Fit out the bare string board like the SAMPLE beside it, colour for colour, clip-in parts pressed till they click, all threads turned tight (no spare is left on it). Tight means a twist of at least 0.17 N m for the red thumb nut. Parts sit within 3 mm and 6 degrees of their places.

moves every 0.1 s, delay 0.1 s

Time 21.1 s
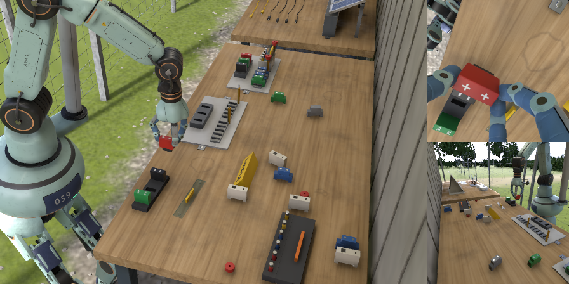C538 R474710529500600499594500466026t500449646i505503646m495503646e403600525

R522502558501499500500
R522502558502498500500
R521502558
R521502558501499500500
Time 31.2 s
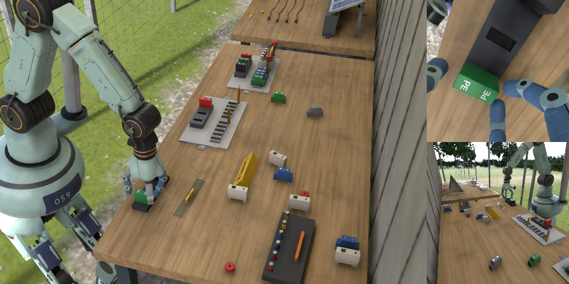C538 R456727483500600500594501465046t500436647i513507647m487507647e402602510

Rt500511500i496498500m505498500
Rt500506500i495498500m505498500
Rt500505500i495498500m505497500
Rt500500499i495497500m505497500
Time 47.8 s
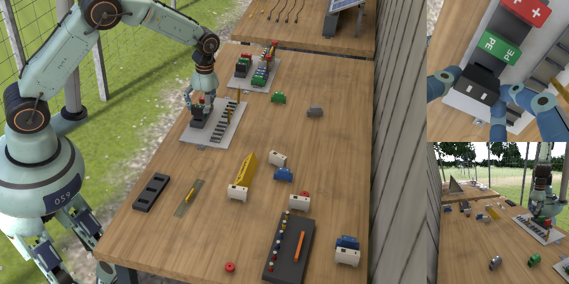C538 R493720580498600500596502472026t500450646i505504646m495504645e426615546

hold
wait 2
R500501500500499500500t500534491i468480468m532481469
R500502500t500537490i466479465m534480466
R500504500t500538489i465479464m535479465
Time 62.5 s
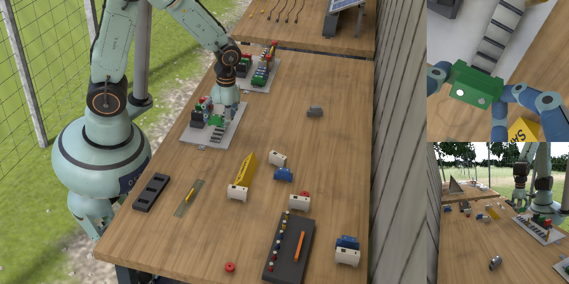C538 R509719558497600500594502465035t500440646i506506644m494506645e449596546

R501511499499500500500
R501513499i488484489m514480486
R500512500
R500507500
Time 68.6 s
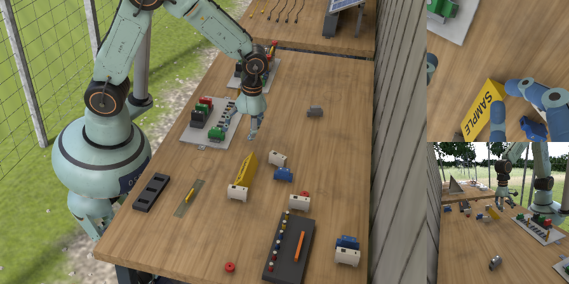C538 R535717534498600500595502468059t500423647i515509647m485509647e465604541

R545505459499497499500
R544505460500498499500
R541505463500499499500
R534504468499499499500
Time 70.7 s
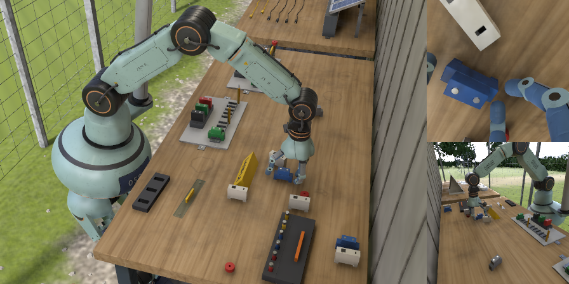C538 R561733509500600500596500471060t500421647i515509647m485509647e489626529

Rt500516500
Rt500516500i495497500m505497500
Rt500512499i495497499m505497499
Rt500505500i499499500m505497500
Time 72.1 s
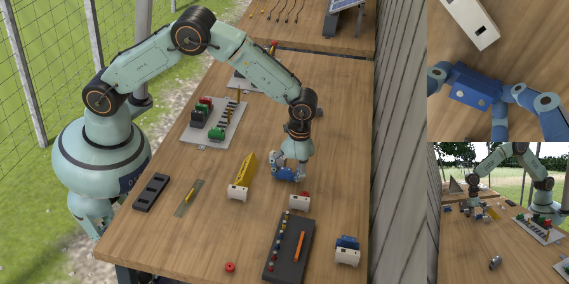C538 R561732509500600500596500471035t500440646i506506645m495506645e488625529

R499481502
R491471510
R481465520t500528497i481483483m518482483
R470472531
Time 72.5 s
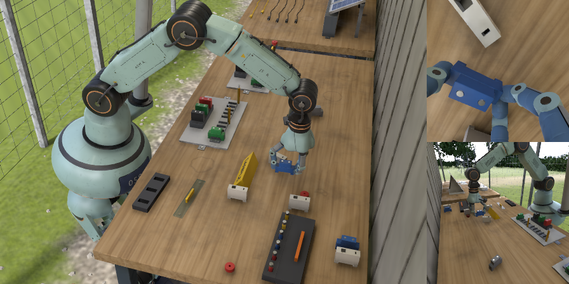C538 R557721513501600500596499471035t500440646i506506645m495506645e482618532

R463484540501501501500
R460490544
R459491544
R459491544501501501500
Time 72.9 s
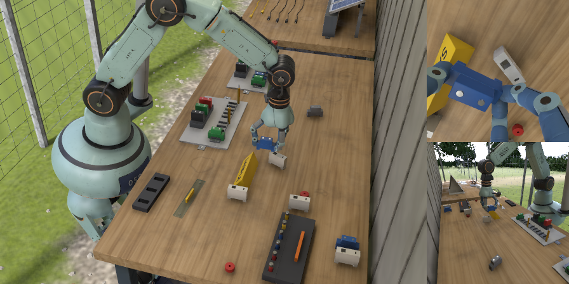C538 R540715532500600500595500470035t500440646i506506645m494506645e467605540

R459491545i482483484m517482484
R459491545501501501500
R460492544
R460496544502501502500
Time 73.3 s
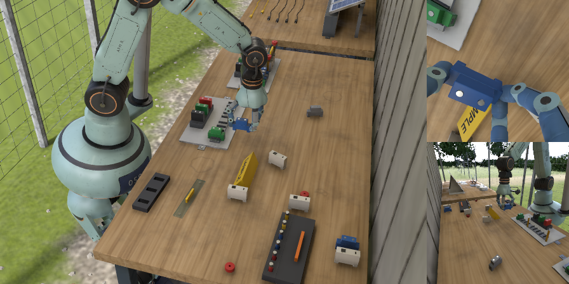C538 R523711551500600500595500469035t500440646i506505645m494506645e452598545

R462504542
R474521528
R487535514m516481484
R496532505
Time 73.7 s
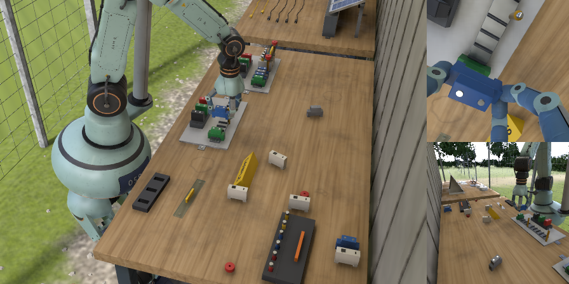C538 R512717564499600501595501468035t500440646i506505645m494506645e450597547

R499521502t500528497i483483485m516481485
R499510500
hold
hold
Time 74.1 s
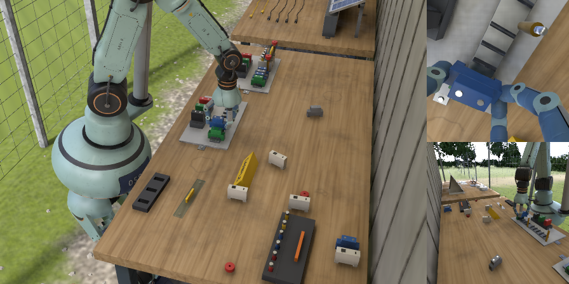C538 R511725564499600502595502468035t500439646i506505645m494505645e455598548

hold
Ri484483485m515482485
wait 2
R501501500t500542492i475478475m524477475
R502503500499500499500t500545490i473477472m527476471
R501506500
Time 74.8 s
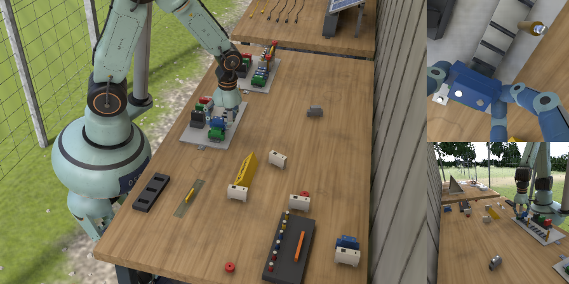C538 R512725564500600501595501468034t500440646i505505645m494505645e455598548

R500507500t500542492
R500507500
R500507500
R500506500m526475471
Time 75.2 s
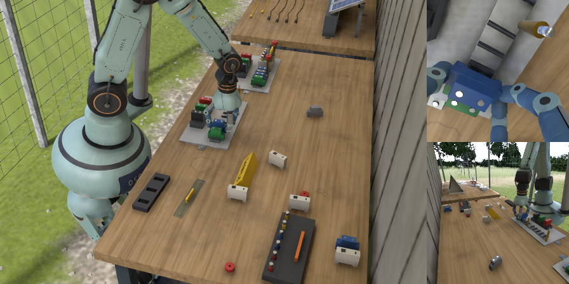C538 R512728564500600501595501468034t500440646i505505645m494505645e457599549

R500505500
R500506500
R500506500
R500507500
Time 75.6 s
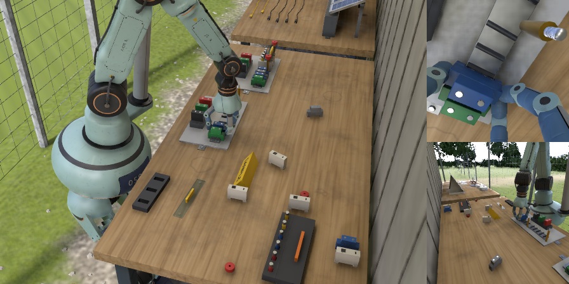C538 R512731564499600501595501468034t500440646i505505645m494505645e459600549

R500509501
R500511501i475477473m526475472
R500514501i468480467m532480467
R500515501
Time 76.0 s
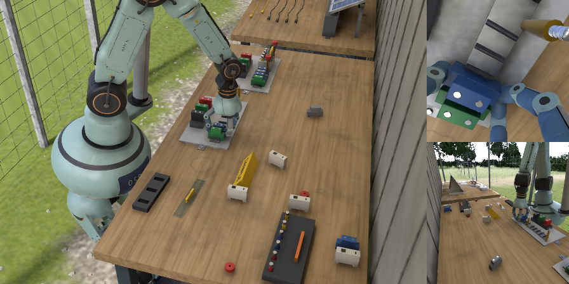C538 R512732564499600502595501468034t500439645i504504644m495504644e461601549

R500516501
R500515500499500499500i470480468
R500513500
R500508500
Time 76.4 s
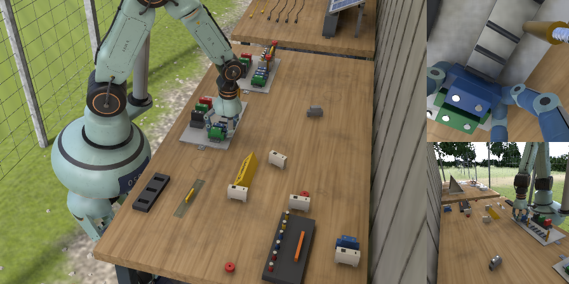C538 R512733565497600502595503469034t500440645i504505643m495505644e462602549

R500504500i470479469
R500501500
R500498500
R501498500
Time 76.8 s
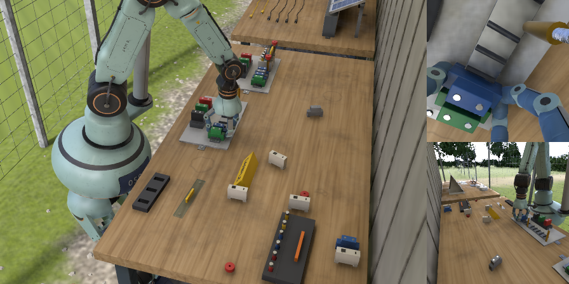C538 R512733564498600501595502469034t500440645i504506644m495506644e461601549

Ri469479468
hold
hold
R501499500t500494500i501497498m499497498
Rt500485498i511503502m490503502
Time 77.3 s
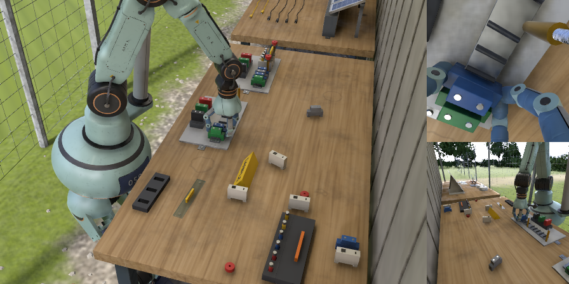C538 R512732564499600501595501469035t500439645i505505644m494506644e461601549

Rt500482497
Rt500484497i510504503m491503503
Rt500494501i505502502
Rt500500503i501501501m499501501
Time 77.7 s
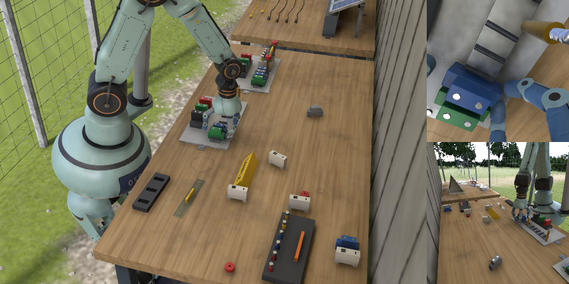C538 R512732564499600501595501468061t500420643i515509647m485508647e461601549

Rt500501503
Rt500501502
Rt500501501
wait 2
R501498500
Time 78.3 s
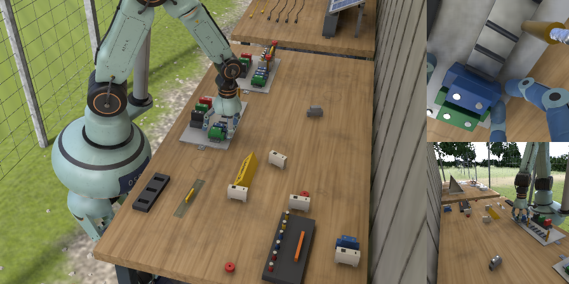C538 R512732564499600501595501468059t500422646i515509647m485509647e461601549

R502495500
R501489500
R502482501500499500500
R510470504500494500500
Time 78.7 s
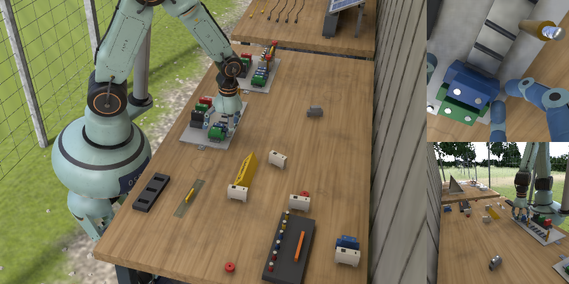C538 R512729564499600501595501469059t500422646i515509647m485509647e457599549

R519463509500486500500
R528472514500472500500
R534487517500460500500
R535498517500455500500
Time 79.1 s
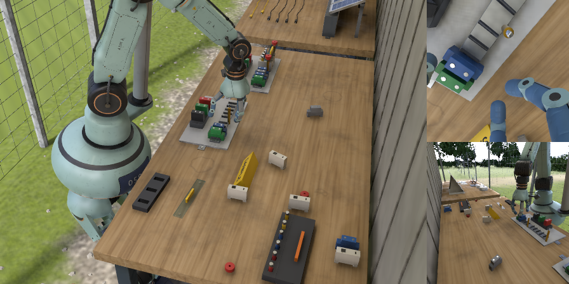C538 R524716570499600501600501508059t500422646i515509647m485509647e458600550

R532501516500454500500
R528502514500454500500
R527502513500453499500
R527502513500453499500
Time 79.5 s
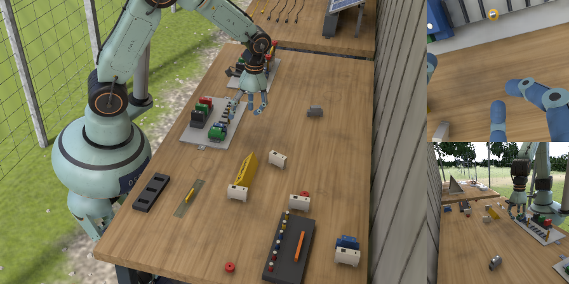C538 R535716575498600500577501564059t500422646i515509647m485509647e469605554

R525502513500454500500
R525502512500454500500
R525502512500453499500
R525502512500453499500
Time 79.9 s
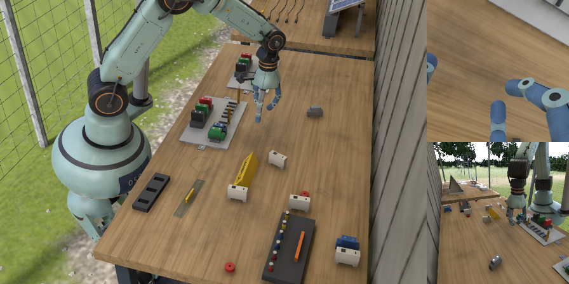C538 R547717580498600500518501598059t500422646i515509647m485509647e477611558

R525502513500454499500
R525502513500454499500
R526502513500453500500
R527502513500453500500
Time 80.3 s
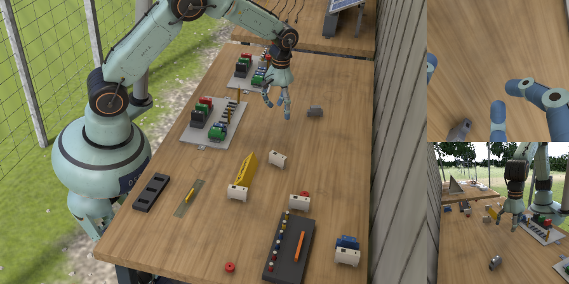C538 R559718586499600499443500582059t500422646i515509647m485509647e485618562

R529502514501454499500
R531502515501454499500
R533502516500455499500
R534503517500460499500
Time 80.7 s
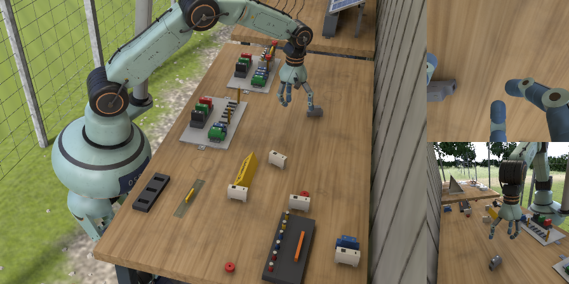C538 R573719593499600500403500526059t500422646i515509647m485509647e495630567

R532503516500468499500
R525502512500481499500
R516501508
R508500504501499500500
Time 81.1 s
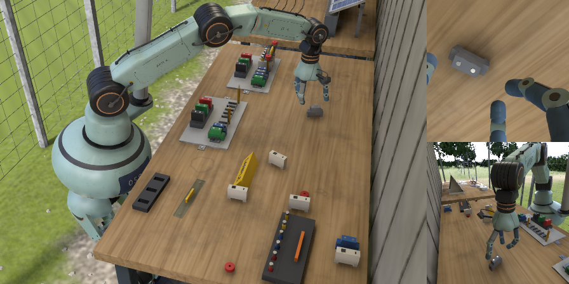C538 R584720598500600500400500495059t500422646i515509647m485509647e502643572

hold
hold
hold
R500507499t500499500
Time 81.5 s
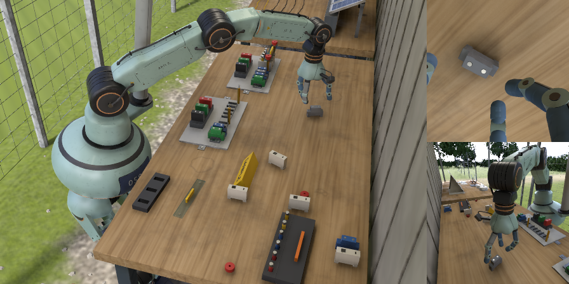C538 R585720598500600500400500495059t500422646i515509647m485509647e503644572

R501516499
R501523498
R501527498499500499500
R500523499
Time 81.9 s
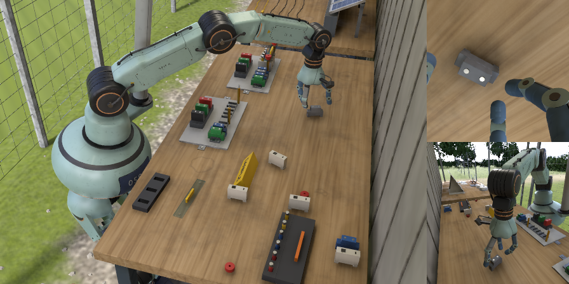C538 R585727597500600500400500495060t500421646i515509647m485509647e504647572

R500516500
R500508500
hold
hold
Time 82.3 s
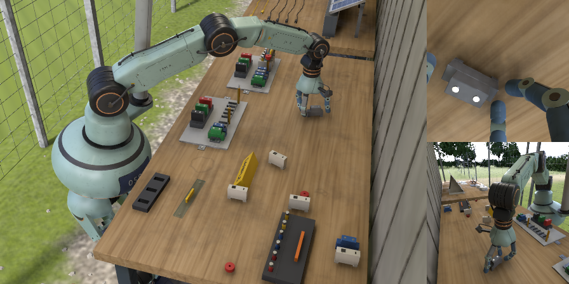C538 R585733597500600500400500495060t500421646i515509647m485509647e505648572

R500500500
Rt500511501i495497500m505497500
Rt500517501
Rt500516500i495497499m505496499
Rt500513499i495497499m506496499
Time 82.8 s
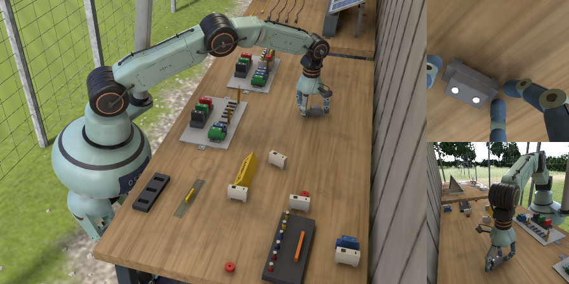C538 R585733597500600500400500495046t500434647i511507647m489507647e505648572

Rt500505500i497498500m503498500
Rt500512500i490493494m510493494
Rt500521499i481487486m520487485
Rt500529497i475484479m525484478
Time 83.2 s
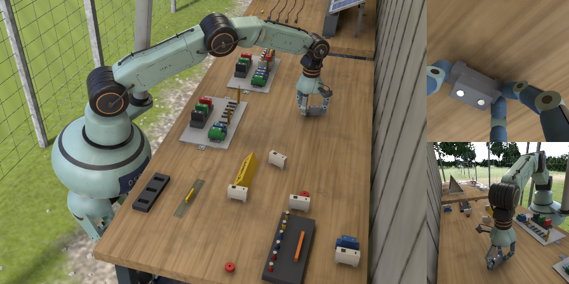C538 R585733597500600500400500495038t500439646i508506646m493506646e505648572

Rt500529497i478484482m521484482
Ri479484483
Ri480484483
hold
R500498500
R499495499500501500500
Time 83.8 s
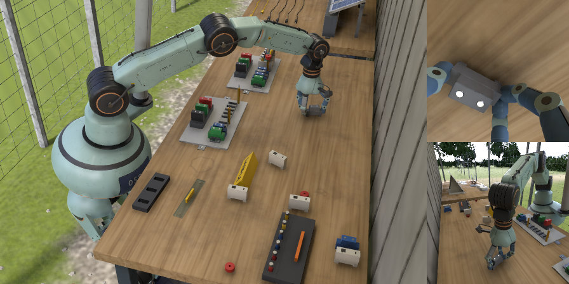C538 R585733597500600500400500495035t500440646i506506645m495506645e505648572

R494492498501503500500i480483483m519483484
R488490495501508500500
R477490491500522500500
R468491487500536501500
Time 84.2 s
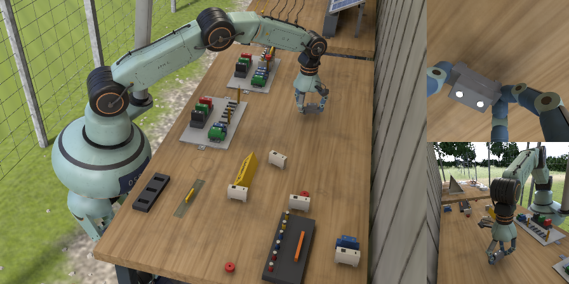C538 R580730595501600500401501512035t500440646i506506645m495506645e501639570

R465493486501543501500
R468496487501546501500i481482483m518483483
R470497488500548501500
R472497489500548501500
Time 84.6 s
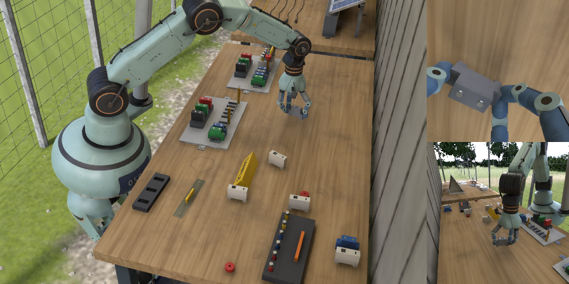C538 R564727589500600500437500578035t500440646i506506645m495506645e491625564

R473497490500548501500
R474497490501547501500
R475497490501547502500
R475497490500548502500t500527497i482482483m517482484
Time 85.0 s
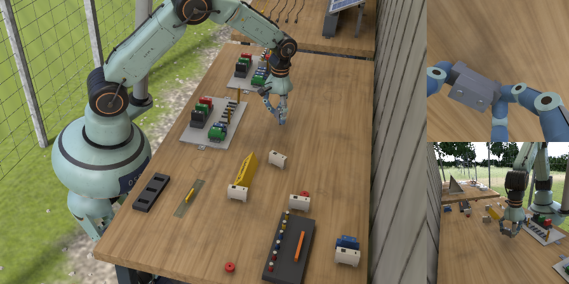C538 R553726586500600501495499600035t500440646i506506645m495506645e484617561

R475497490500548502500
R475497490500547501500
R475497490500547501500
R474497490500547502500t500528498i483483485m517483485
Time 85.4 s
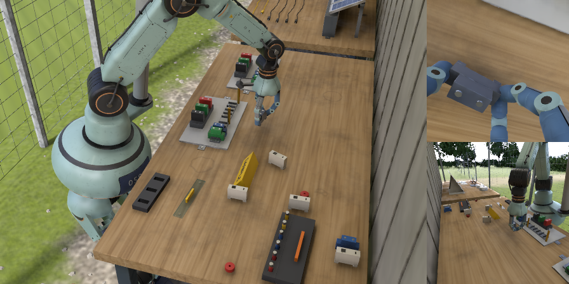C538 R542725581499600501562499578035t500439646i506505645m495505645e476610557

R473497489501547502500
R471497488500548502500
R468496487500548501500
R465496486500546501500
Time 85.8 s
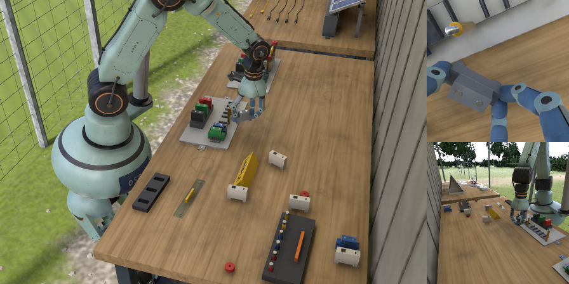C538 R529723577499600502598501518035t500439646i506505645m495505645e467604554

R464498486500539502500
R466500487500530502500
R474504490500517501500i483482485m516483486
R485506494
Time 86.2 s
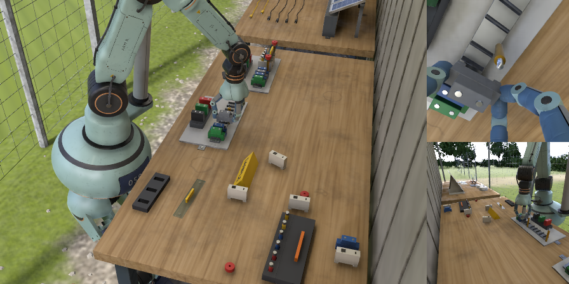C538 R515723571499600503596502473035t500439646i506505645m495505645e457599550

R494505497
R499501499500500501500
R500500500
hold
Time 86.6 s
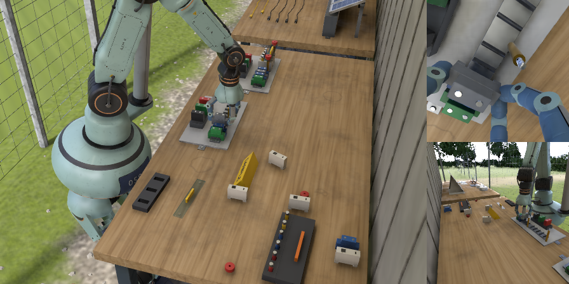C538 R513725571498600503596502472035t500439646i506505645m494505645e457599550

Ri484482485m515482486
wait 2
R501501500499500500500t500542492i475477474m524478475
R501503501498500500500t500545491i473476471m527477472
R501505501m527477471
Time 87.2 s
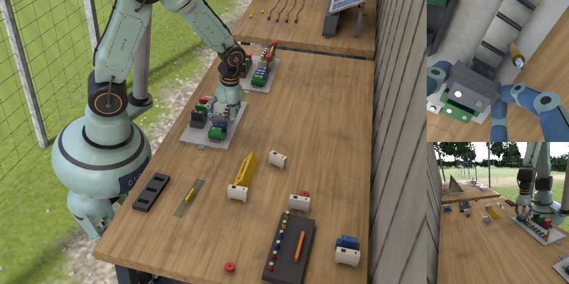C538 R514725571498600501596502472034t500440646i505505645m495505645e458599550

R500507500t500542492
R500507499
R500507500m526476472
R500506500
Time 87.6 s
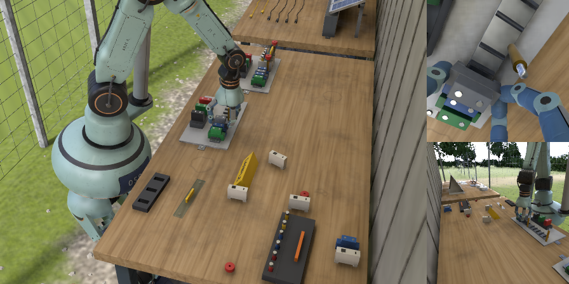C538 R514728571498600501596502472034t500440646i505505645m495505645e460600551

R500505500
R500505500
R500506500
R500508500
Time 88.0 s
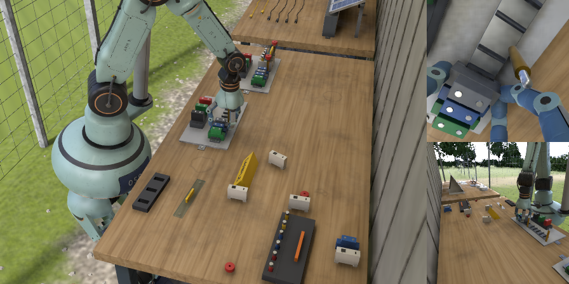C538 R514731571498600501596502472034t500440646i505505645m495505645e462601551

R500509500
R500511500t500542492i475476472
R500515501499500500500i469480467m532480467
R500516501
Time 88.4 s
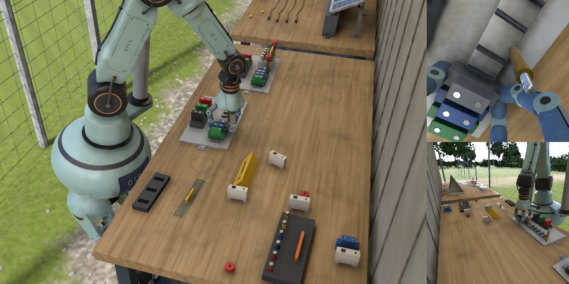C538 R514732571497600501596503472034t500439645i505504644m495504644e464602551

R499516501i469481469
R499516500m531480468
R500513500i470480470
R500508500
R500504500
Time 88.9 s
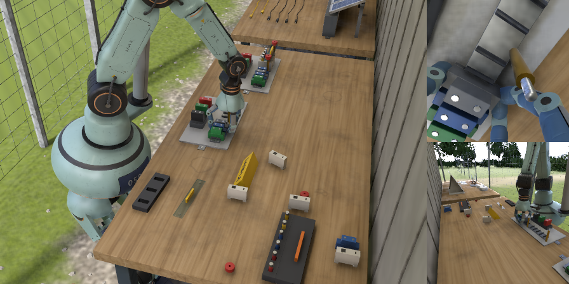C538 R514733571496600501596504473034t500440645i504505643m495505644e464603552

R500501500
R500499500t500542493
R500499500
Ri470479468
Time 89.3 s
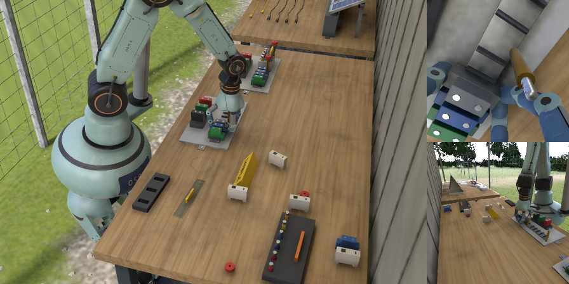C538 R514732571497600501596503472034t500440645i504506644m495506644e463602552

R501499500
hold
Rt500518500i484488487m517487486
Rt500486499i511503503m490503502
Rt500483498
Rt500481496
